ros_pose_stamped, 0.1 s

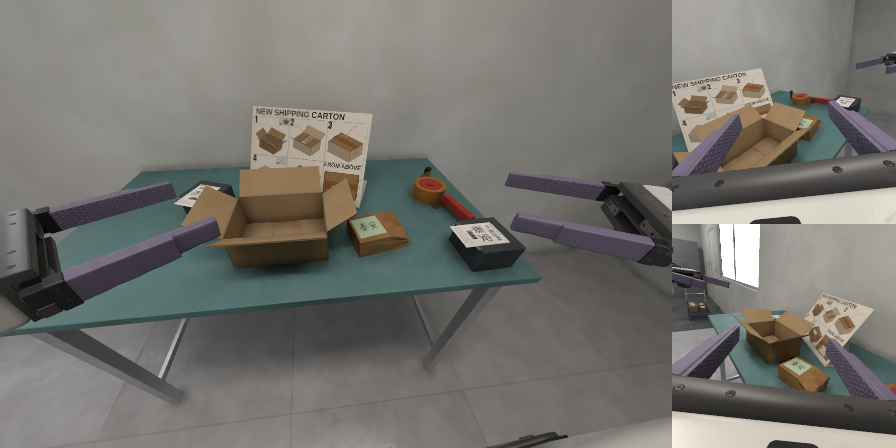R 365 -354 1091, 65 75 -7, 75 -66 -4, 128. L 421 121 1112, 58 -81 -12, -81 -59 6, 128. Base. Camera 151 -19 1285, 74 -17 -65, -22 -97 0
right_pose: {position: {x: 0.3648, y: -0.3544, z: 1.0913}, orientation: {x: -0.672, y: -0.289, z: -0.614, w: 0.298}}
right_gripper: {position: 0.1280}
left_pose: {position: {x: 0.4213, y: 0.1215, z: 1.1115}, orientation: {x: 0.675, y: -0.323, z: 0.582, w: 0.319}}
left_gripper: {position: 0.1280}
base: {forward: 0.0000, left: 0.0000, turn_left: 0.000}

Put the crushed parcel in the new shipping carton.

right_pose: {position: {x: 0.3657, y: -0.3539, z: 1.0914}, orientation: {x: -0.672, y: -0.289, z: -0.613, w: 0.298}}
left_pose: {position: {x: 0.4224, y: 0.1217, z: 1.1109}, orientation: {x: 0.675, y: -0.323, z: 0.582, w: 0.320}}
base: {forward: 0.0541, left: 0.0006, turn_left: 0.027}
